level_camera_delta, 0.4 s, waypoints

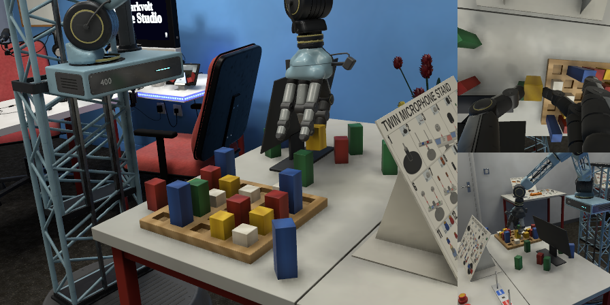R 177 331 1178, 2 100 -9, -60 -6 -80, 29, tips 0 -29 175, 30 104 173, 0 24 178, -30 102 174. Camera 1302, -2 31 95, 100 7 0

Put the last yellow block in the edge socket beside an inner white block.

R409502481495502501485t500521492i500504497m500466485r500506495
